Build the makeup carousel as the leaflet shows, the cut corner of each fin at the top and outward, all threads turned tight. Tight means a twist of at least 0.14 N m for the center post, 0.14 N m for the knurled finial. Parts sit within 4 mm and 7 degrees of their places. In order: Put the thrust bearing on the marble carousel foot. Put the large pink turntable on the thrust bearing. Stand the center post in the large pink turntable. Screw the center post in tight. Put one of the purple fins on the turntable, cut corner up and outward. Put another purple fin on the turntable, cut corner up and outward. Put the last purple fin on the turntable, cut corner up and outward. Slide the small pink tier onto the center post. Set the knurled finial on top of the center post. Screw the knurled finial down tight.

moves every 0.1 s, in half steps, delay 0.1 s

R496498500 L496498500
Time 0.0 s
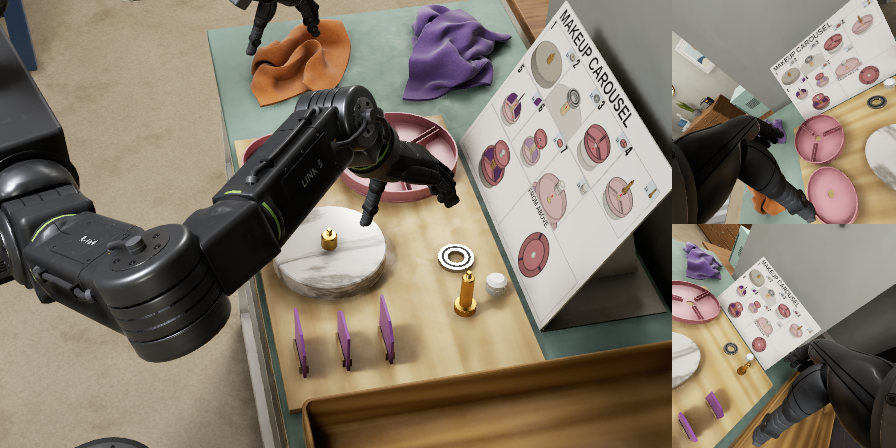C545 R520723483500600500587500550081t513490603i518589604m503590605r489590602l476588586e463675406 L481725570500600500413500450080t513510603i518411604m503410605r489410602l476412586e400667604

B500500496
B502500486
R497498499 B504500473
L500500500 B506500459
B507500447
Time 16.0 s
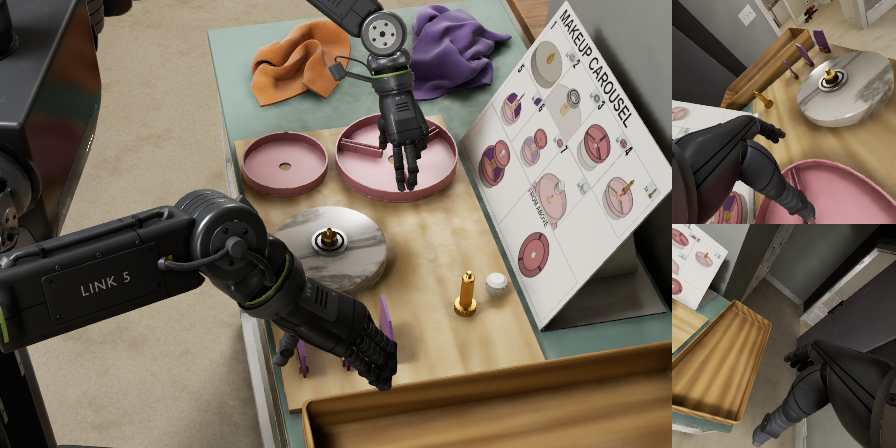C545 R500705411500600500600500493081t513490603i518589604m503590605r489590602l476588586e409658378 L525781569499600500473500596080t512510603i520413605m505411605r491466555l482468550e458704611

L516530525499516498500
hold
hold
hold
hold
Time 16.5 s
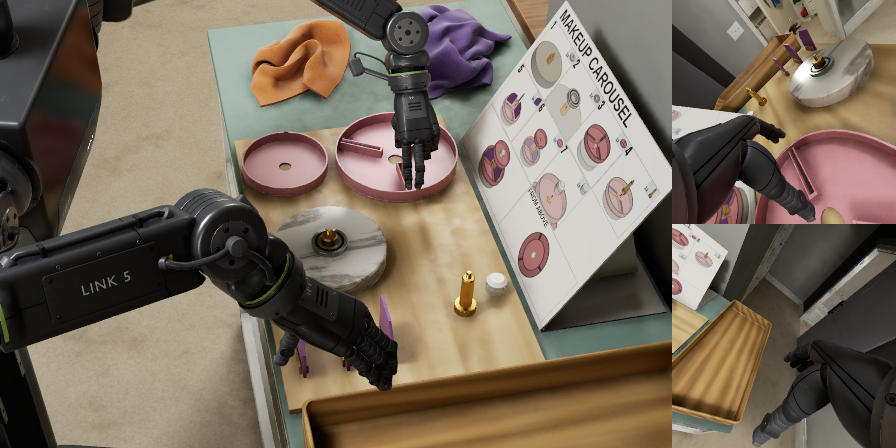C545 R500705411500600500600500493081t513490603i518589604m503590605r489590602l476588586e409658378 L527785572500600499480501598080t512510603i520413605m505411605r491466555l482468550e460707608

L500502500
L499512498
L498522497503500501500
L496530498
L497534499
L498530501
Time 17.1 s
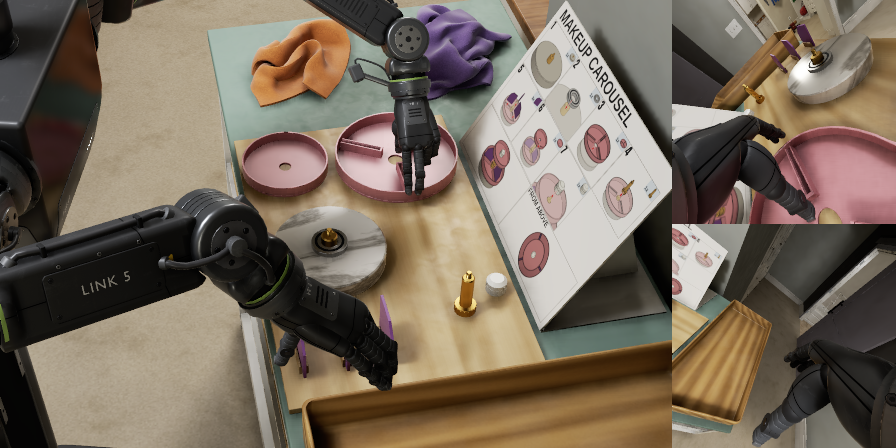C545 R500705411500600500600500493081t513490603i518589604m503590605r489590602l476588586e409658378 L527789572499600501480499598080t512510603i520413605m505411605r491466555l482468550e462710606

L498522501t500494501i500502500m500502500
Lt500492501i500505500m500505500
L497504499t500492501i500499500
Lt500498500i500499500m500505500
Lt500500501m500505500
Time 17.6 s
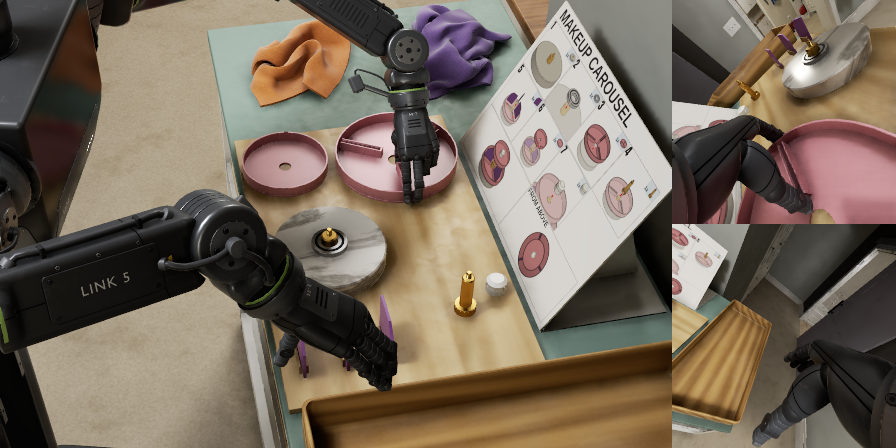C545 R500706411500600500600500493081t513490603i518589604m503590605r489590602l476588586e409658378 L527792572500600501480499598077t512505604i520413605m505416605r491466555l482468550e462711606

Lm500505500
Lt500499500m500499500
Lt500490501i500504501m500502500r500500499
Lt501483501i500507502m500506500r500500497l501499498
Lt501479501i500509502m500510500
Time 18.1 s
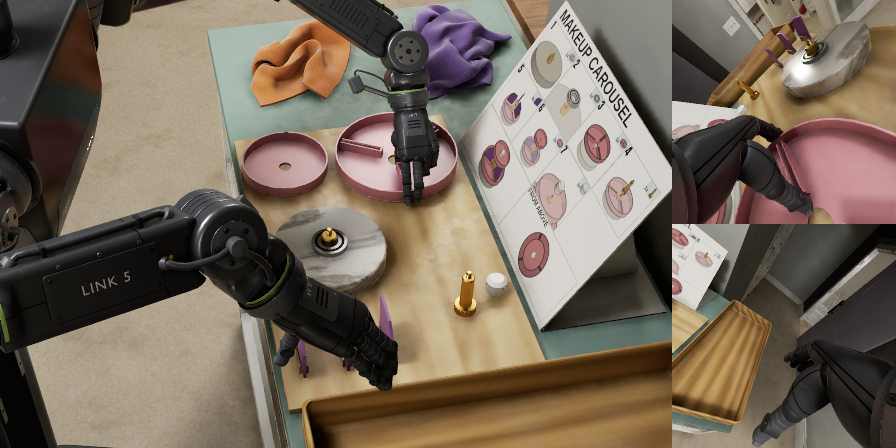C545 R500706411500600500600500493081t513490603i518589604m503590605r489590602l476588586e409658378 L527793572500600501480499598075t512503605i520414605m505418605r491466555l482468550e462711606

Lm500510500
Li499509502m500511500r500500498l500500498
Lr500500498
Lr500500498l500500498
Lr500500498l501499498
hold
Lt500481501r500499498l500499498
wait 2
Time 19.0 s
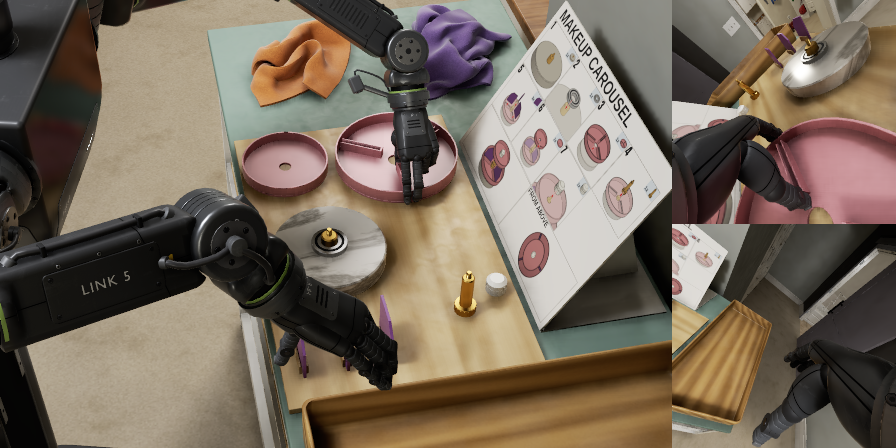C545 R500705411500600500600500493081t513490603i518589604m503590605r489590602l476588586e409658378 L527793572500600501480499598072t513502605i520416606m506419605r492466549l482466544e462711606

L499480498i500507502r500499498l500499499
L499460498
L499434498
L495418496500496500500e485452521
L489414479500486500500
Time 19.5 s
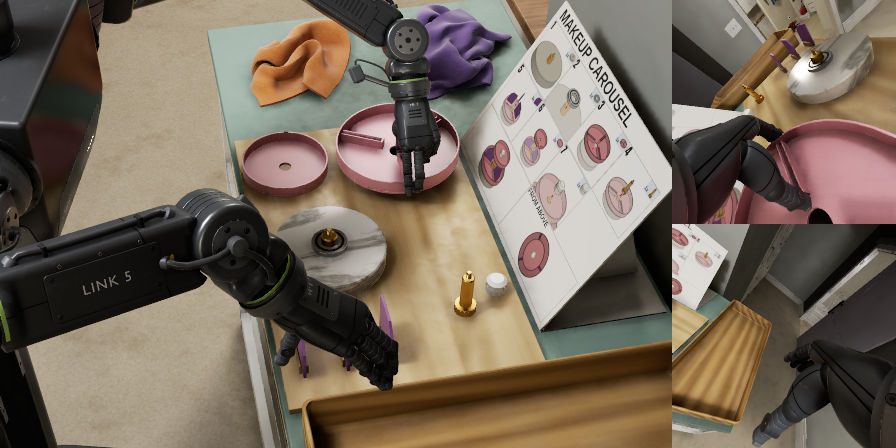C545 R500705411500600500600500493081t513490603i518589604m503590605r489590602l476588586e409658378 L527784572500600501479499598073t512502605i520414605m506419605r492465547l482465543e460707608

L483420459500472500500
L477440434500458500500
L472458416501446502500
L469474406500440500500
L465480401500438500500
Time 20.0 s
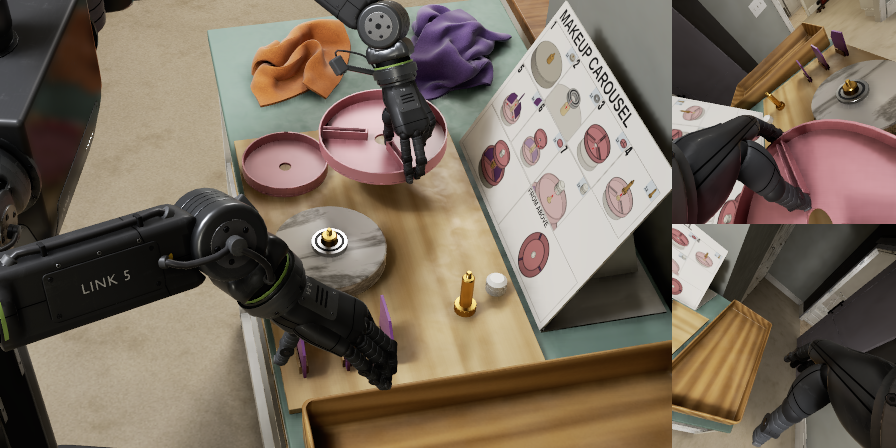C545 R500705411500600500600500493081t513490603i518589604m503590605r489590602l476588586e409657378 L523772558499600502450498586073t512502605i520414605m506419605r492465547l482465543e455696613

L463482400498438501500e515480490
L463482400498438501500
L466482403497436499500
L470484405499436498500
L473500413498440497500
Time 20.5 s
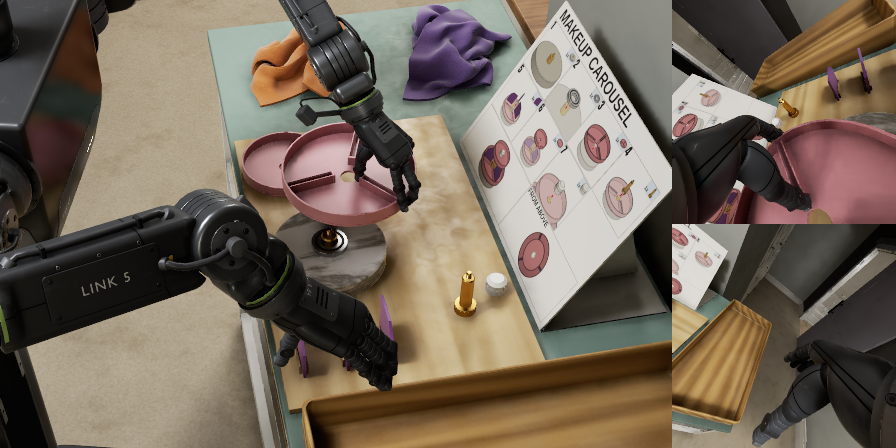C545 R500705411500600500600500493081t513490603i518589604m503590605r489590602l476588586e409658378 L515769537498600501416498555073t512502605i520414606m506419605r492465547l482465543e460696609

L477518427498450497500t502481501m499510500r500499500
L483534451497466499500
L490538473
L495530492
L496514498500498500500
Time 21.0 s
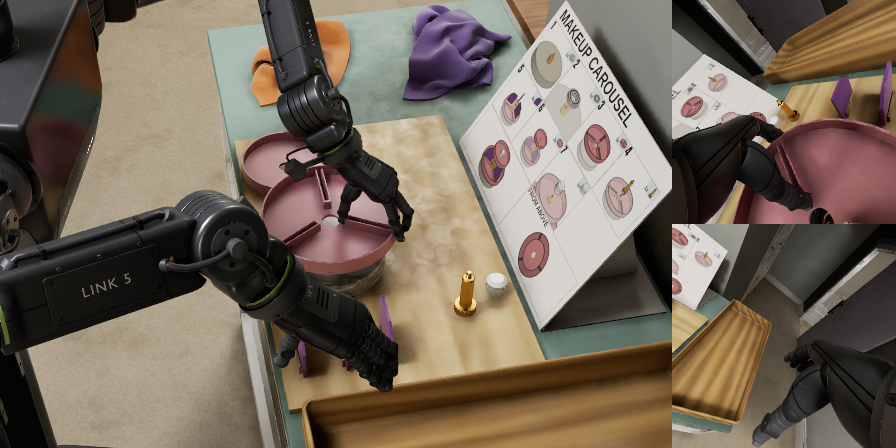C545 R500706411500600500600500493081t513490603i518589604m503590605r489590602l476588586e409658378 L512775526499600500406499533073t513503605i520414606m505419605r492464547l482465543e468704602

hold
L497498502
Lt499480501m500509500
L497500502
L498508504
L497516507498500501500
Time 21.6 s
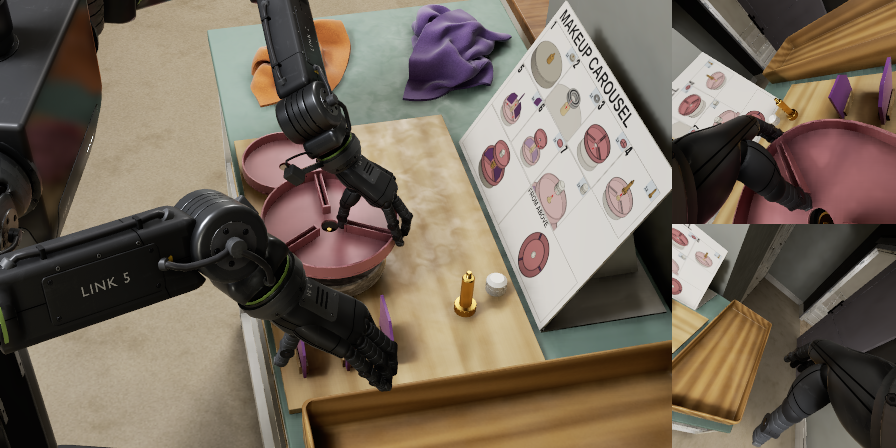C545 R500706411500600500600500493081t513490603i518589604m503590605r489590602l476588586e409658378 L512776526499600500405499532073t512502605i520414606m505419606r492464547l482465543e468704602

L497520507
L496520505497500502500
L497518502
L497518502e503506493
L498518501e505504492
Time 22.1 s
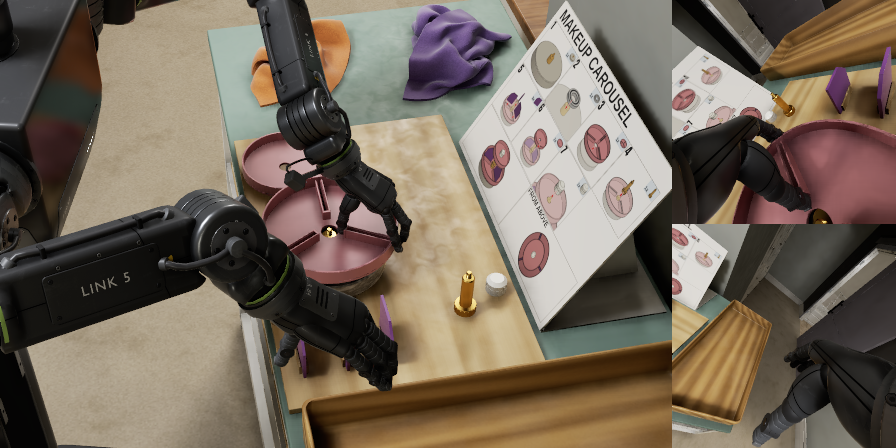C545 R500705411500600500600500493081t513490603i518589604m503590605r489590602l476588586e409658378 L512781527498600498405499532073t512502605i520414605m505419606r492464547l482465543e467707602

L497518502
L497512502
hold
hold
hold
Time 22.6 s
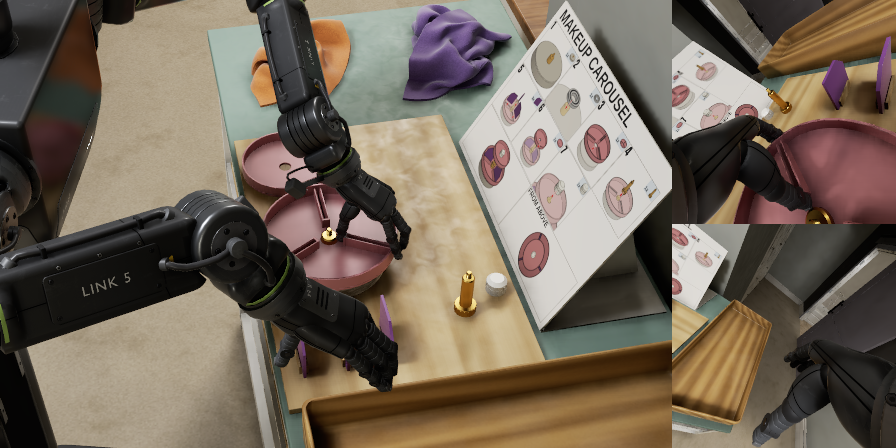C545 R500706411500600500600500493081t513490603i518589604m503590605r489590602l476588586e409657378 L512783527498600498405499532073t513502605i520414605m505419606r492464547l482465543e467708601

L498500501t499490501i500504501m500505500
Lt500501500i500501500m500501500
Li500499500m500499500
L497500502
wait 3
L497490502
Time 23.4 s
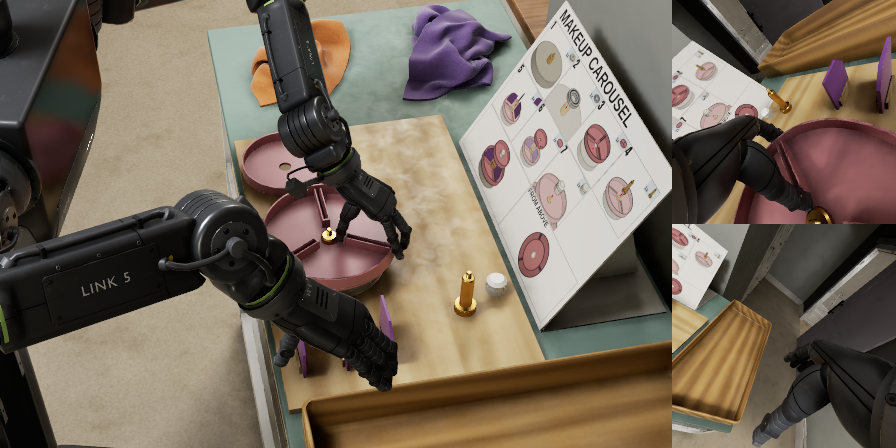C545 R500706411500600500600500493081t513490603i518589604m503590605r489590602l476588586e409657378 L512783527498600498405499532076t513503605i520412605m505417606r492464547l482465543e468707601

L497478502i500502500
L498460501m500501500
L500446500
L515440490502504499500
L535442477502508499500t500501500m500498500r500500501l500500501
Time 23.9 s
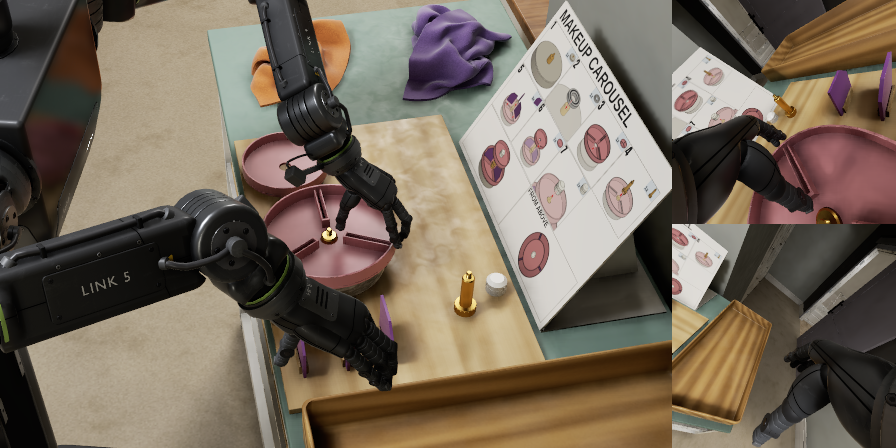C545 R500705411500600500600500493081t513490603i518589604m503590605r489590602l476588586e409657378 L512775527498600499406499533074t513504605i520417606m505418606r492464547l482465543e467704602

L565458461502516499500l500502502e540470458
L590476447500520500500t499498500i500498499m500502500r500502508l501503507e551476439
L603488439501524497500t500491500i500503499m500509500l501502506e558478423
L608492436501524497500t500488500i500507499m500511500
L605492438501522497500t500490500m500511500
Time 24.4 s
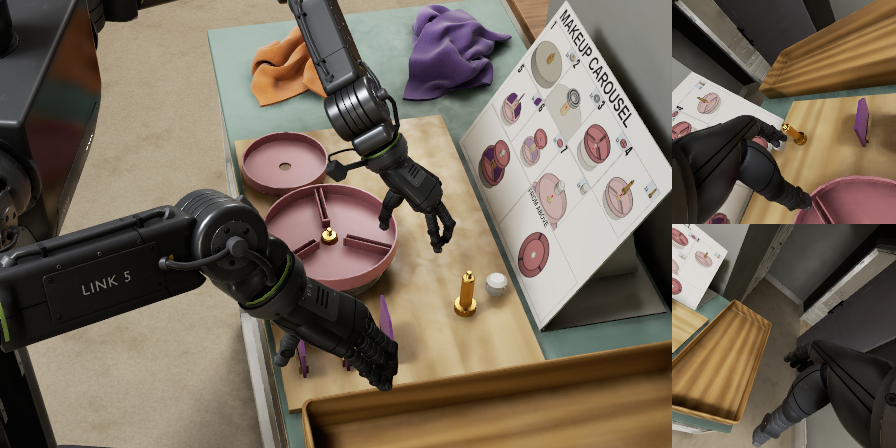C545 R500706411500600500600500493081t513490603i518589604m503590605r489590602l476588586e409657378 L534770515498600500412498548058t513496605i519423606m505426606r492466555l482467550e478698589

L597494443501520497500t500490500i501508499m500512500
L571506459500516496500t500489500i501510500m500511500
L544520476i500511500m500505500
L520520490498504497500t500497500i500505500m500504500
L506512498t500498500i500505500
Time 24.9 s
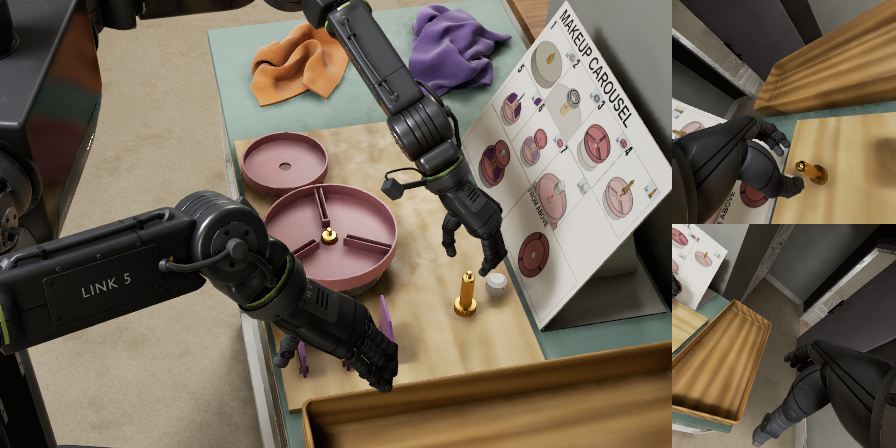C545 R500706411500600500600500493081t513490603i518589604m503590605r489590602l476588586e409657378 L546772507499600500417499556036t513485605i520435606m505437606r492466555l482467550e484700576

Lt500497499i500502499m500504499
Lt500499500i500502500m500501500
Lt500499500i500502500
hold
Li500501500
L498500504
L496500505
hold
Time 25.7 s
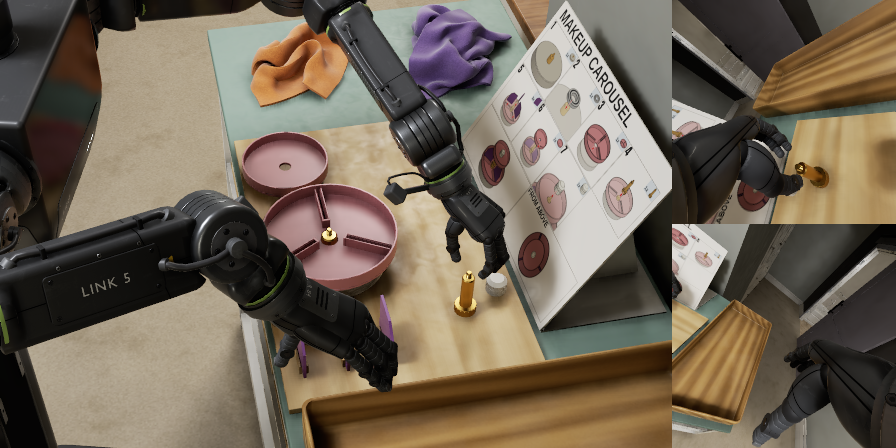C545 R500706411500600500600500493081t513490603i518589604m503590605r489590602l476588586e409657378 L546772507500600500417500556032t513483605i520438605m505439606r492466555l482467550e484701576

hold
hold
L498514501
L498528501500502500500
L497542499
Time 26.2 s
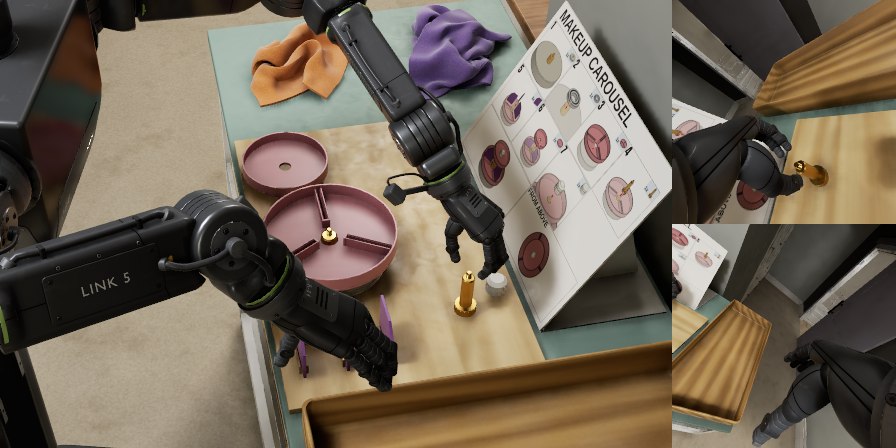C545 R500706411500600500600500493081t513490603i518589604m503590605r489590602l476588586e409657378 L546775508500600500417500556032t513483605i520438605m505439606r492466555l482467550e484702575

L498544501
L497540502e501518487
L497528502t500497500i500503500m500503500
L497516502t500494500i500505500m500506500
Li500505500
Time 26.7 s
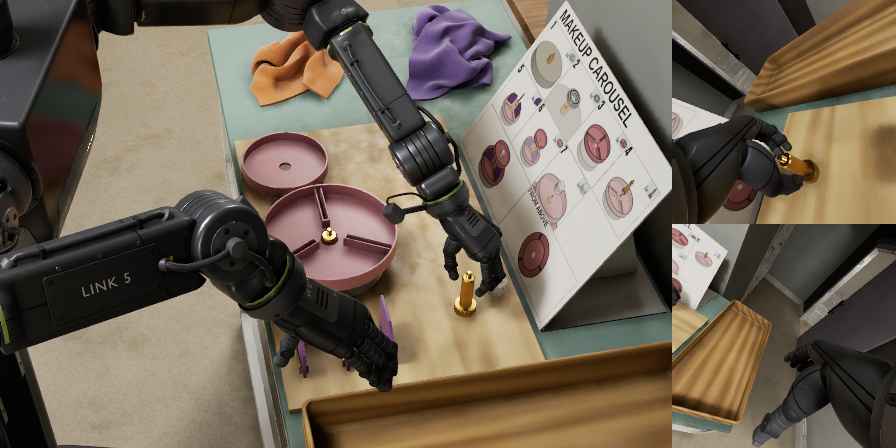C545 R500706411500600500600500493081t513490603i518589604m503590605r489590602l476588586e409658378 L546782507500600500417500556027t513481605i520441605m505441606r492466555l482467550e484706573

Lt500495500i500505500m500506500
Lt500495500i500505500m500506500
Li500505500m500506500
Lt499495500i500505500m500506500
Lt499495500i500506500m500506500
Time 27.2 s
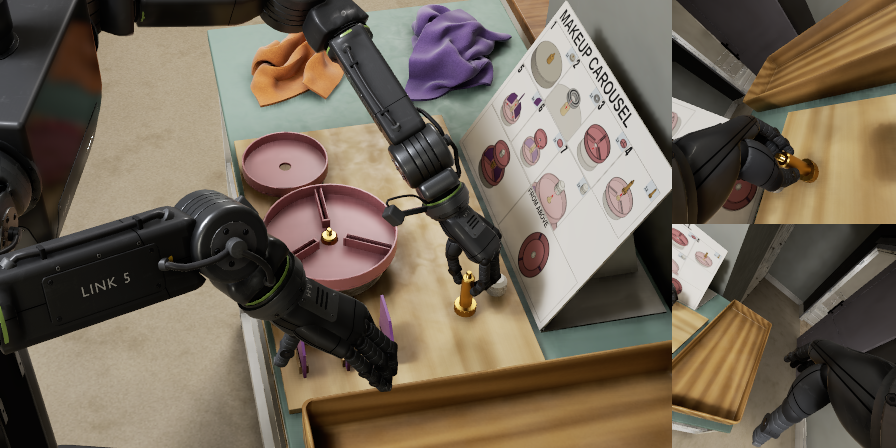C545 R500706411500600500600500493081t513490603i518589604m503590605r489590602l476588586e409658378 L546783508500600500417500556013t513474605i520447606m505450606r492466555l482467550e484706573

Lt500497499i500502499m500502499
Lt501492497i499503498m500503497r500500499l500500499
Lt501487496i499504498m500504497r500500497l500500498
Lt501487495i499505498m500505497
L498494501t501488496i499506498m500506497l501500498
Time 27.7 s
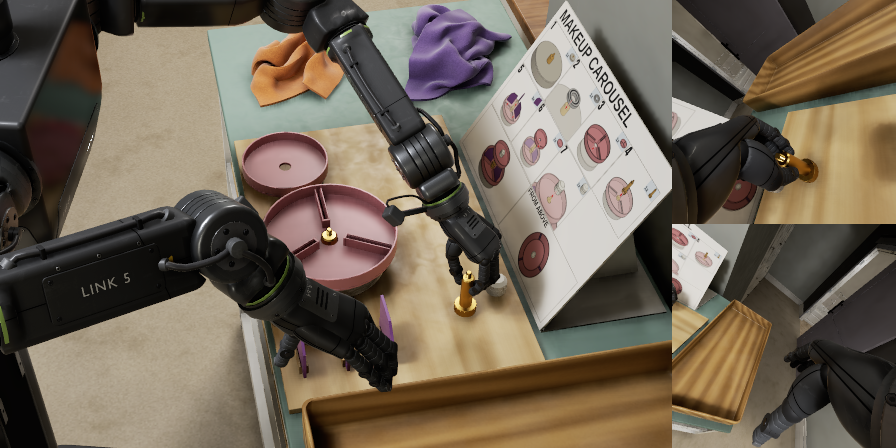C545 R500706411500600500600500493081t513490603i518589604m503590605r489590602l476588586e409658378 L546783508500600500417500556011t513472604i520448605m505450605r492466553l482467548e484706573

L496478500i498507498r500500498l501499498
L492458503r500500498
L480438510r500500498l500500498
L464428518
L441430530500502500500i499507498m500506498r500500498l500500498
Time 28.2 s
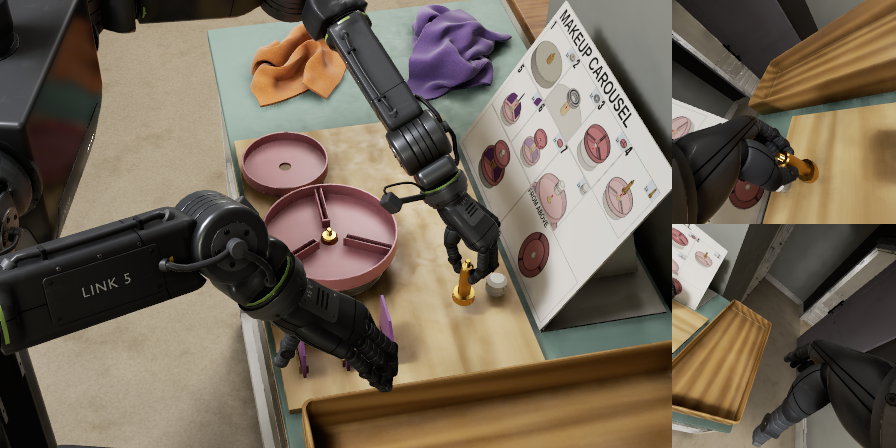C545 R500706411500600500600500493081t513490603i518589604m503590605r489590602l476588586e409658378 L543772509500600500417500556010t513472604i520448605m505451605r492466550l482467545e483701578

L421438541e470456572
L407448547501504502500
L400458552501504502500r500499498l500499499
L396470552499504503500
L394478553499504503500
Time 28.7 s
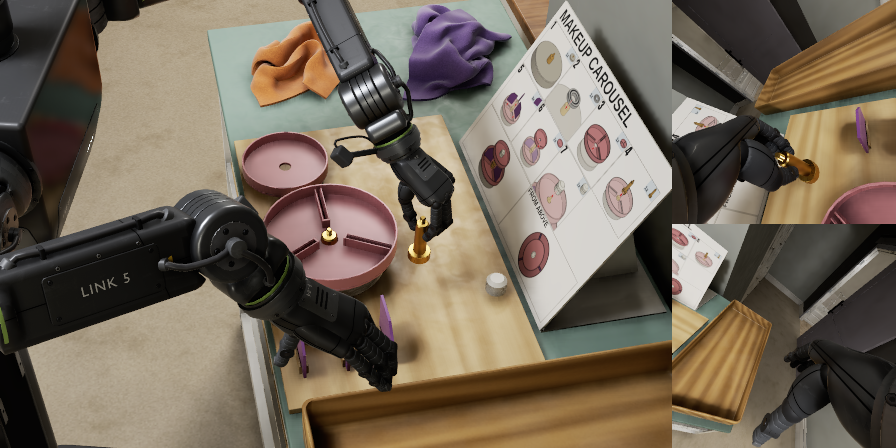C545 R500706411500600500600500493081t513490603i518589604m503590605r489590602l476588586e409658378 L525763518501600500419501558010t513473604i520448605m506451606r492465548l482466544e474694596

L394486553499504503500
L394490553501506502500e433498569
L396496552r499499499l500499499e431498563
L402500548501504502500
L425514536
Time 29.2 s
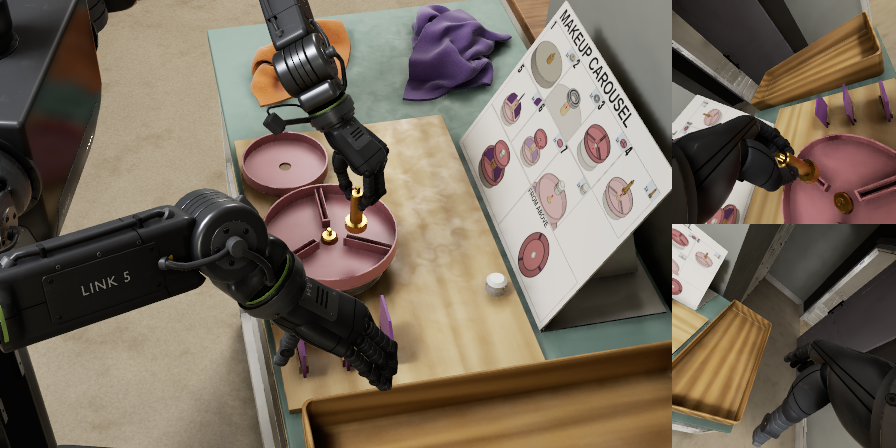C545 R500705411500600500600500493081t513490603i518589604m503590605r489590602l476588586e409657378 L503761529501600500420501561010t513473604i520448605m506451606r491464547l482465543e458694611

L453526523499502503500
L478526510
hold
hold
hold
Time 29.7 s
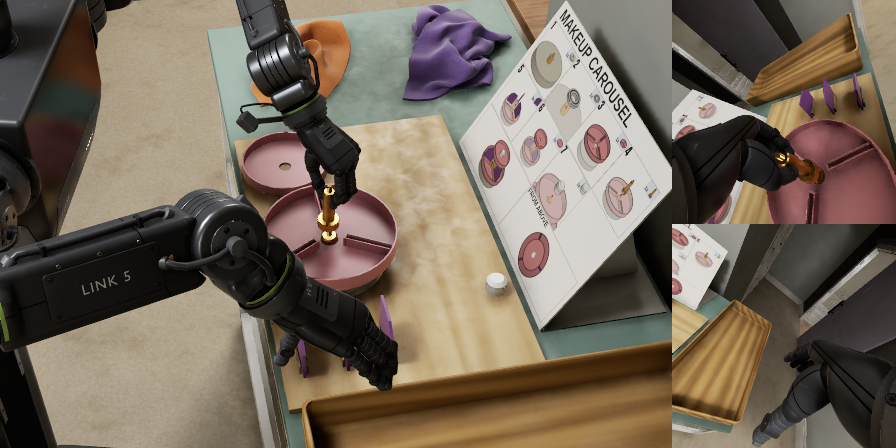C545 R500706411500600500600500493081t513490603i518589604m503590605r489590602l476588586e409657378 L498765532500600500421500561010t513472604i520448605m506451606r491464547l482465543e455696614

hold
hold
hold
L497504502501502497500
L495508503498506494500
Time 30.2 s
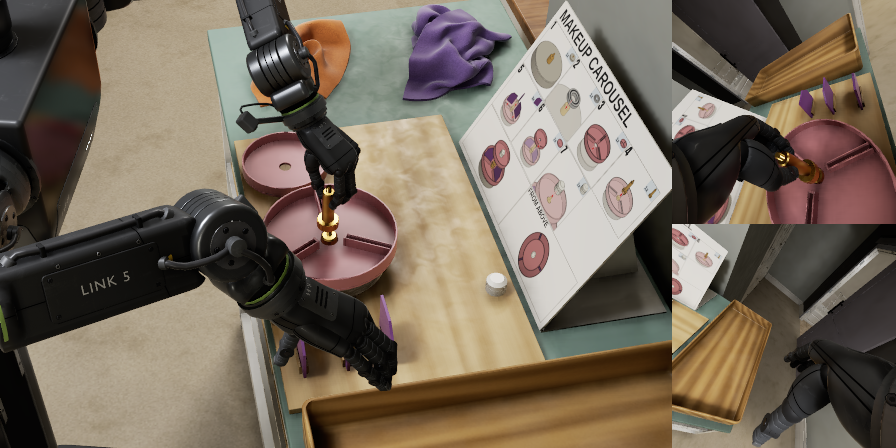C545 R500705411500600500600500493081t513490603i518589604m503590605r489590602l476588586e409657378 L497765532500600500421500561010t513472604i520448605m506451606r491464547l482465543e454696614

L493510504498510494500
L495510503498514497500
L498508501499516498500t502489497
L501508502500518500500
L498508501500518500500
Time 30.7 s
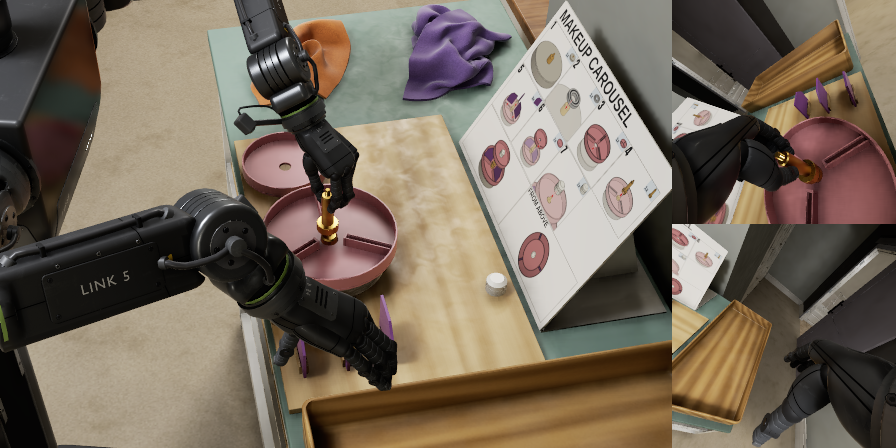C545 R500705411500600500600500493081t513490603i518589604m503590605r489590602l476588586e409657378 L497767533502600499428502569010t514473604i520448605m506451605r491464547l482465543e453697615

L498510501500516500500
L498510501
hold
hold
hold
L498500501
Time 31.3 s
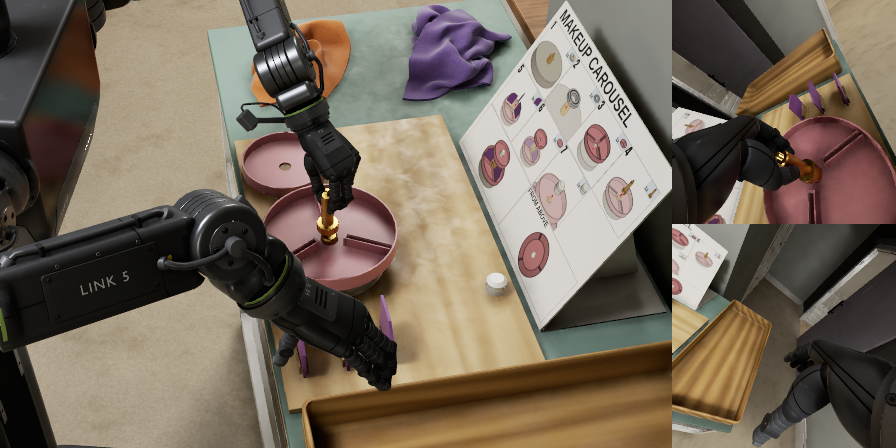C545 R500705411500600500600500493081t513490603i518589604m503590605r489590602l476588586e409657378 L497768532503600499433503574010t514473604i520449605m505452605r491464547l482465543e453696615

L498496501501494502500
L498494501499486503500
L497496499499480503500t500488496m499504498
L497496499498478501500
L498498501500478500500
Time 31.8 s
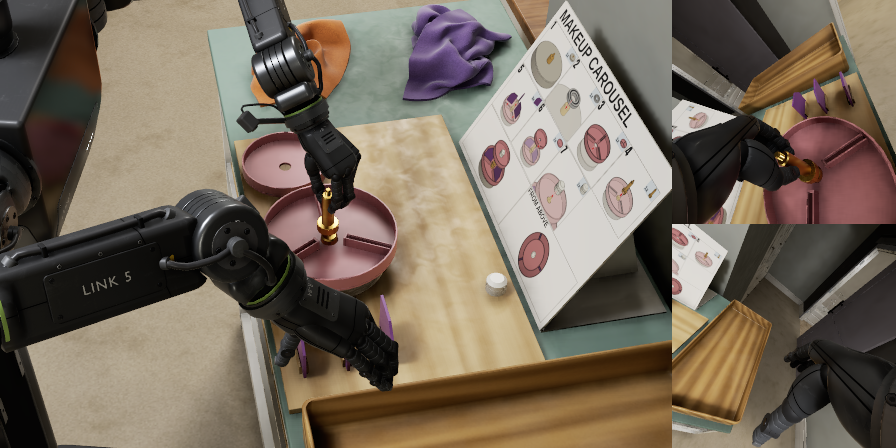C545 R500706411500600500600500493081t513490603i518589604m503590605r489590602l476588586e409657378 L497767532501600499426502567010t514473604i520448605m505452605r491464547l482465543e453697615

L498498501500484500500
hold
hold
hold
L497494499
L497490499498500501500
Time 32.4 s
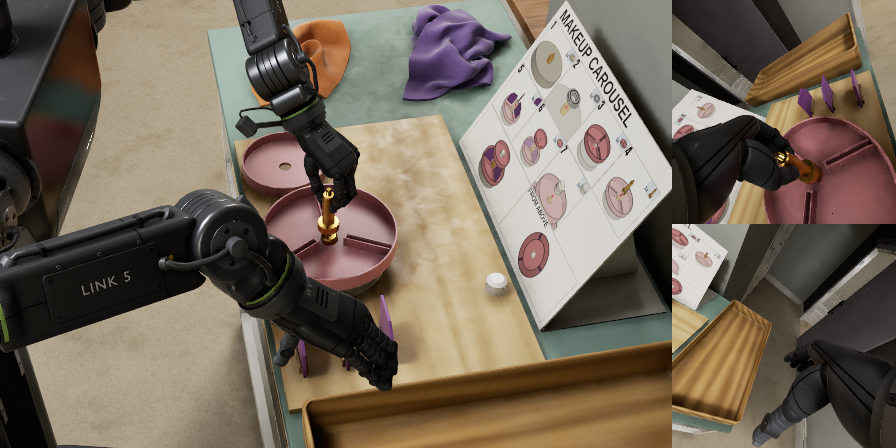C545 R500706411500600500600500493081t513490603i518589604m503590605r489590602l476588586e409657378 L497767533501600499421502562010t514473604i520448605m505452605r491464547l482465543e454698614

L498490501t499488497
hold
hold
hold
L496502500499504498500
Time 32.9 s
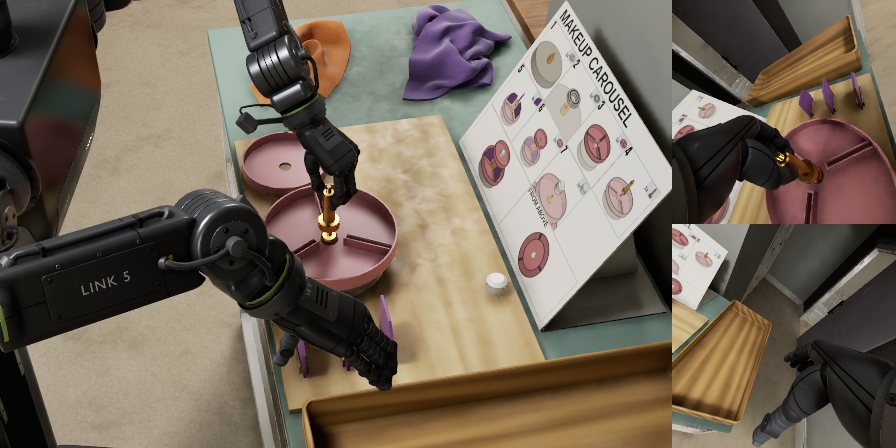C545 R500705411500600500600500493081t513490603i518589604m503590605r489590602l476588586e409657378 L497766533500600498421502562010t512473605i520448605m505451605r491464547l482465543e453698615

L494506502498510497500
L494510502498516497500
L497510502498520497500
L498510501499520498500
L500510500500520500500e506490498
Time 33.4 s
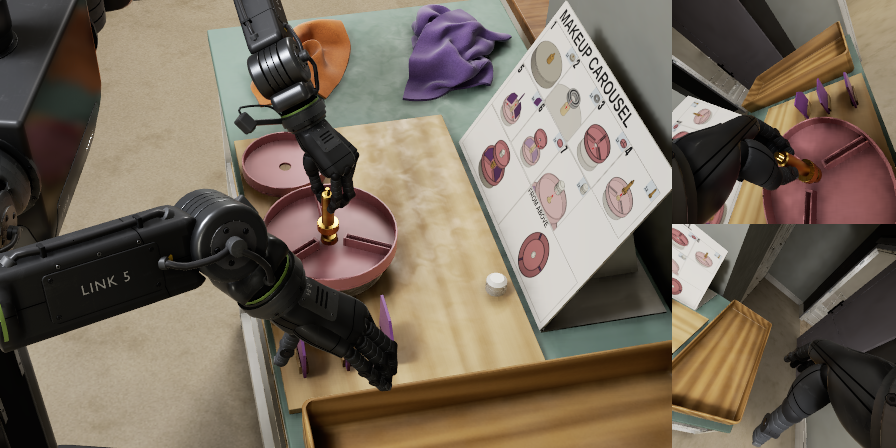C545 R500705411500600500600500493081t513490603i518589604m503590605r489590602l476588586e409657378 L497768533502600497429504570010t512473605i520448605m505451605r491464547l482465543e452698615

Le508490497
hold
L498506501500502500500
L498506501
Lt501488496m500503499
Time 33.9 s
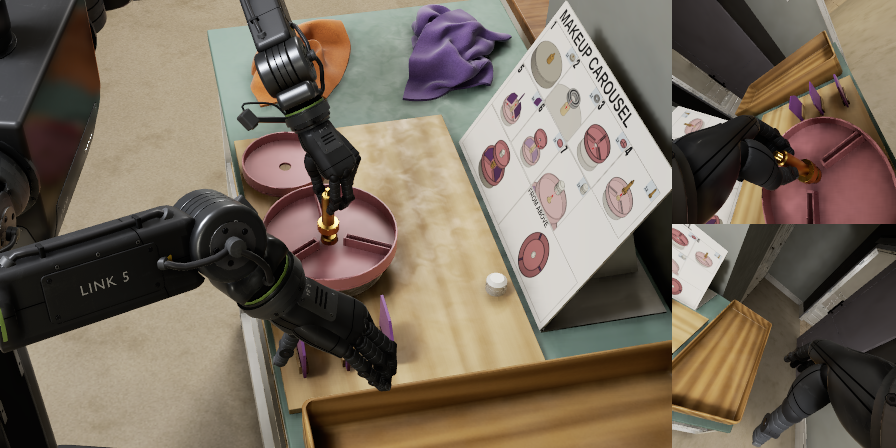C545 R500706411500600500600500493081t513490603i518589604m503590605r489590602l476588586e409658378 L497768533502600496433504574010t512473605i520449605m504452605r491464547l482465543e453696615

hold
L498500501501498502500
L498494501501494502500
L497492499501486502500
L497494499501480502500
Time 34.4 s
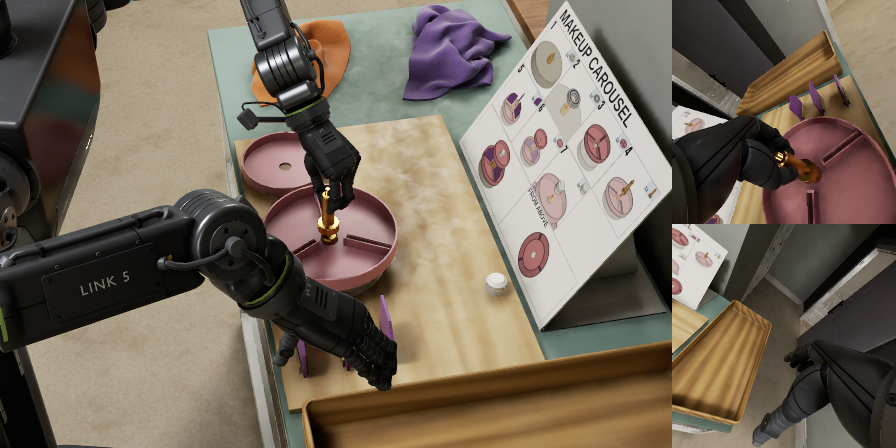C545 R500706411500600500600500493081t513490603i518589604m503590605r489590602l476588586e409658378 L497768533501600497432503573010t512473604i520448605m504451605r491464547l482465543e453696615

L496494500501476502500
L496498500501478502500
L497498499501484502500
hold
hold
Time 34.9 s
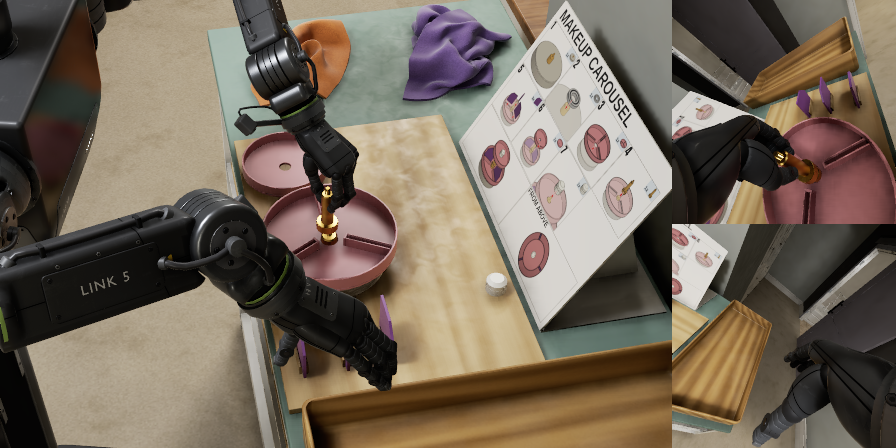C545 R500705411500600500600500493081t513490603i518589604m503590605r489590602l476588586e409658378 L497767532500600498422502562010t512473604i520448605m504451605r491464547l482465543e453698614

hold
hold
L497494502499500498500
L497492502498500497500
L497492502
hold
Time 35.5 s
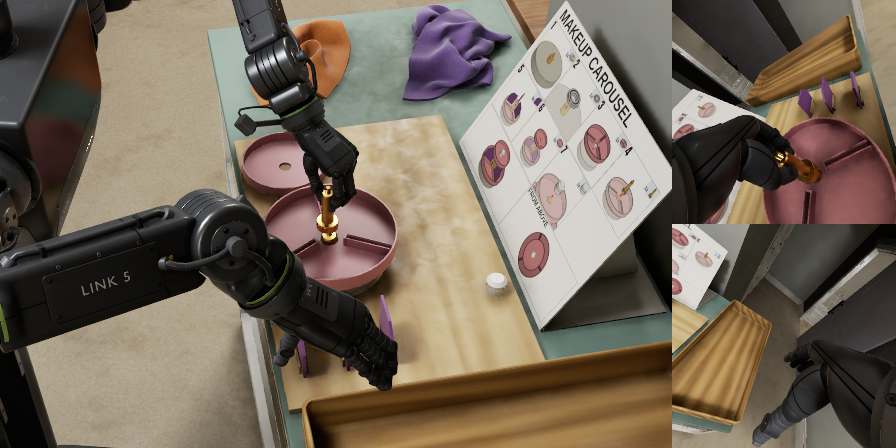C545 R500705411500600500600500493081t513490603i518589604m503590605r489590602l476588586e409658378 L497767533501600497421503562010t512473604i520448605m504451605r491464547l482465543e452698615

Lt502488496
hold
hold
hold
L497498499
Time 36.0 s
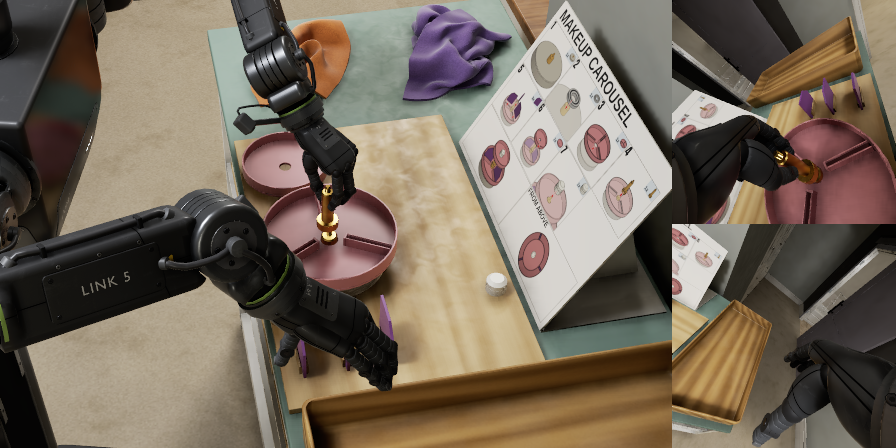C545 R500705411500600500600500493081t513490603i518589604m503590605r489590602l476588586e409658378 L497766533502600497421503562010t513472604i520448605m504451605r491464547l482465543e452698615

hold
L499498498
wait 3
L496502500499506498500
L497506502500512496500
L497510502500518496500
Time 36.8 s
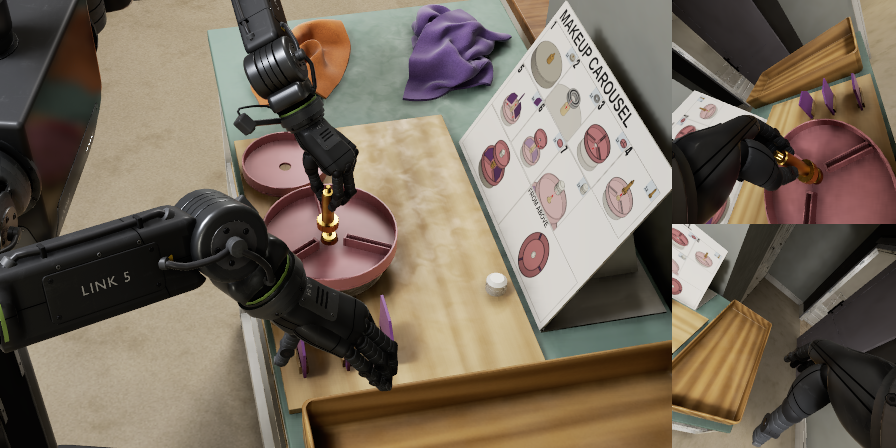C545 R500706411500600500600500493081t513490603i518589604m503590605r489590602l476588586e409658378 L497767532502600497422504563010t513472604i520448605m504451605r491464547l482465543e452698615

L498510501499520498500
L498510501500520500500
L498510501500518500500
L498508501500512500500
hold
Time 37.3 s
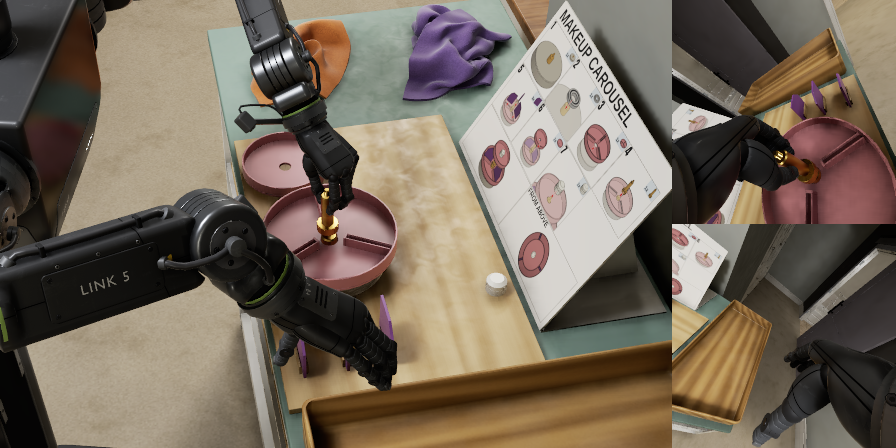C545 R500705411500600500600500493081t513490603i518589604m503590605r489590602l476588586e409658378 L497768533503600496433505574010t513472604i520448605m504451605r491464547l482465543e452697615

Li499508497m501502500
hold
hold
L498500501500498500500
L498494501500494500500
